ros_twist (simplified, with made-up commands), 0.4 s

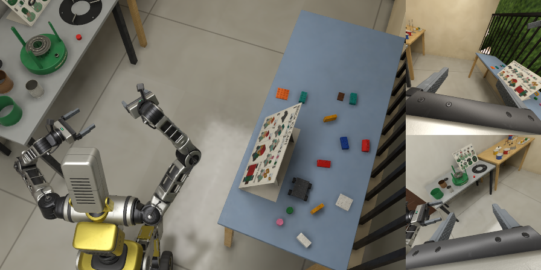R 439 -145 540, 63 53 -56, 64 -76 0, 84. L 418 111 368, 73 -66 -16, -65 -75 10, 110. Base. Camera -335 -538 1914, 41 7 -91, 8 -100 -4

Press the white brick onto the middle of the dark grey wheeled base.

right_twist: {linear: {x: 0.001, y: -0.002, z: -0.001}, angular: {x: 0.00, y: 0.00, z: 0.00}}
right_gripper: {position: 0.084}
left_twist: {linear: {x: 0.000, y: -0.001, z: 0.000}, angular: {x: 0.00, y: 0.00, z: 0.00}}
left_gripper: {position: 0.110}
cmd_vel: {linear: {x: 0.239, y: -0.027}, angular: {z: -0.578}}
